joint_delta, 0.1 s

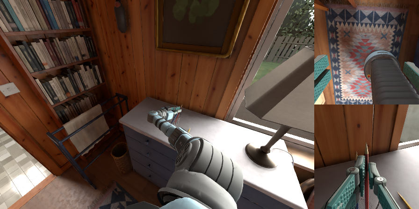R joints 21 42 55 -37 -89 96, 266 -723 139, -38 -89 -24, -92 39 0, 6. L joints 65 0 45 0 -110 0, 552 211 165, 0 0 -100, 0 -100 0, 120. Torso joints 458. Camera 65 -76 664, 41 -70 -58, -86 -51 0

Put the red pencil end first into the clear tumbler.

R503494481497516512494 L500500500500499500500
